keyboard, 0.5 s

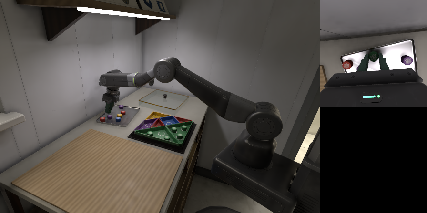R -292 510 1018, -23 97 9, 38 0 92, 29. Base. Camera 548, 2 42 91, 100 -6 0

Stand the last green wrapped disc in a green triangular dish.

> d78 r55 s48 q1 x4
